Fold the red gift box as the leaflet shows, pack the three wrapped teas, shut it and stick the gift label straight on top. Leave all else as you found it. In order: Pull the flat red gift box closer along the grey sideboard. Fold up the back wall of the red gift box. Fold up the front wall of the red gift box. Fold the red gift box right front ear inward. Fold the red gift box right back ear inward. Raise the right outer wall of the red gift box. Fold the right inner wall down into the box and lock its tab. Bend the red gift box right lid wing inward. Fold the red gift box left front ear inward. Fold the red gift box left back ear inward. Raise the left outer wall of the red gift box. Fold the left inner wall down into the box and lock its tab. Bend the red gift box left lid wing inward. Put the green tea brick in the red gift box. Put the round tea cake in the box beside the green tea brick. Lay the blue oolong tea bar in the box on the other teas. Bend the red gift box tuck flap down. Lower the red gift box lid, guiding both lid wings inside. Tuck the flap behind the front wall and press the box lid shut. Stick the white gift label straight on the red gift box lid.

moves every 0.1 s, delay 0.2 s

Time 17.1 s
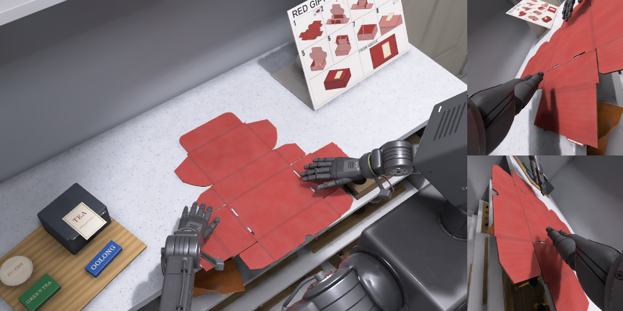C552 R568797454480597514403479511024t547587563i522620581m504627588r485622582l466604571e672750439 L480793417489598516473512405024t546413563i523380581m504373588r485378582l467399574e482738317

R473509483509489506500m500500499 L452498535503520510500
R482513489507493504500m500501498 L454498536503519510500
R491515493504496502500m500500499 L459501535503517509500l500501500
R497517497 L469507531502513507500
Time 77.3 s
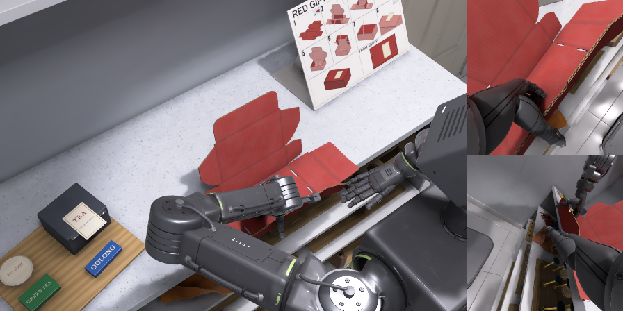C552 R596795445493600498404493473025t547587563i523620581m504629586r486619585l466603571e687722445 L530789425510597477536475410070t513504605i517421605m503421605r490423603l477422591e480707372

Lt500494500m500502500r500502500l500502501
Lt500493500i500504501
Lt500503498
Lt502492499i500503500l500501500
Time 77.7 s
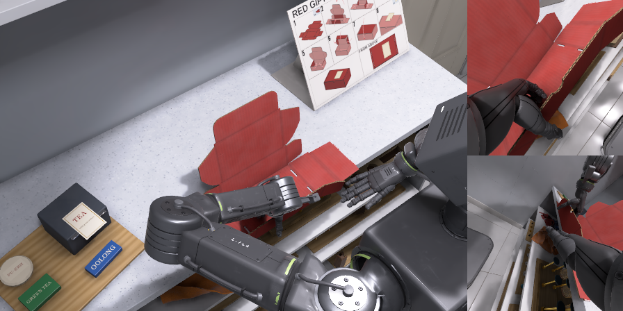C552 R596795445493600498404493473025t547587563i523620581m504629586r486619585l466603571e687722445 L530790425510597478536476410059t513495606i517423606m503424605r490426603l477424591e480708372

Lt503480498
hold
Lt503476497
Lt503477495
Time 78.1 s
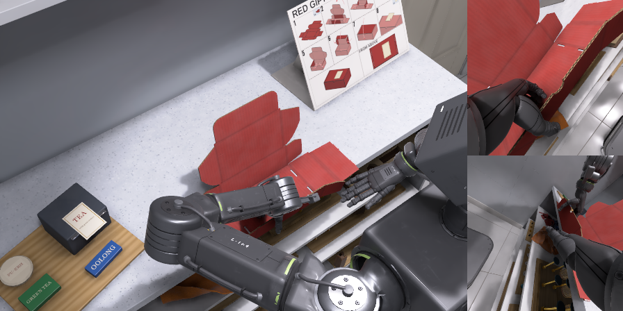C552 R596795445493600498404493473025t547587563i523620581m504629586r486619585l466603571e687722445 L530790425510597478536476410044t515480604i517423605m503424605r490426603l477425592e480708372

Lt502481494i500502500
Lt500490496
Lt499500499
Lt498509500i500503501
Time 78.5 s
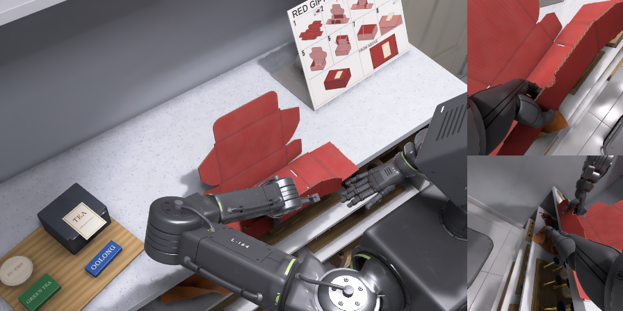C552 R596795445493600498404493473025t547587563i523620581m504629586r486619585l466603571e687722445 L530790425510597478536476410030t516465602i518421604m503424605r490426603l477425591e480708372

hold
Lt497515503i500501501
Lt496514503
Lt498508502
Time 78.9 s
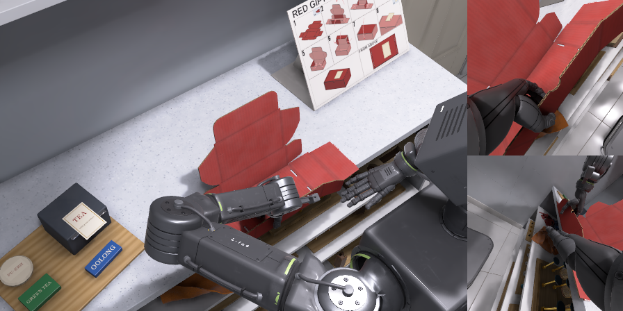C552 R596795445493600498404493473025t547587563i523620581m504629586r486619585l466603571e687722445 L530790425510597478536476410039t514475603i518423604m503425605r490426603l477425591e480708372

Lt500499500
Lt501494500
R498500501 Lt502491499
R490500511500497499500 Lt502488499
